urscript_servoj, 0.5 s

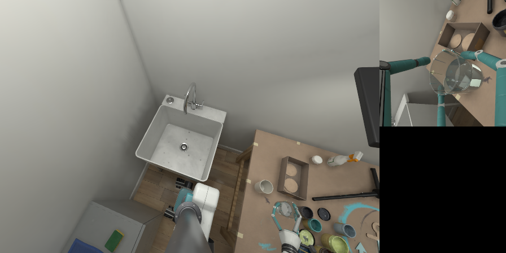R joints 88 35 -122 111 -32 -6 -71, 493 174 1015, 24 85 -47, -12 -45 -89, 75, tips 0 -35 198, 45 21 199, -43 21 199. Torso joints 420. Base. Head 109 64. Camera -34 52 1924, -14 41 -90, 95 32 0
servoj([1.5440, 0.6103, -2.1218, 1.9373, -0.5545, -0.0979, -1.2341])
rq_move(145)
set_thumb([0.000, -0.035, 0.198])
set_index([0.045, 0.021, 0.199])
set_middle([-0.043, 0.021, 0.199])
set_torso([0.420])
set_base([0.000, 0.000, 0.0000])
set_head([1.8952, 1.1246])

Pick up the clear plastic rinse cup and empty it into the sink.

servoj([1.5420, 0.6207, -2.1285, 1.9904, -0.5835, -0.0749, -1.2481])
rq_move(165)
set_thumb([0.000, -0.036, 0.199])
set_index([0.030, 0.017, 0.198])
set_middle([-0.028, 0.017, 0.198])
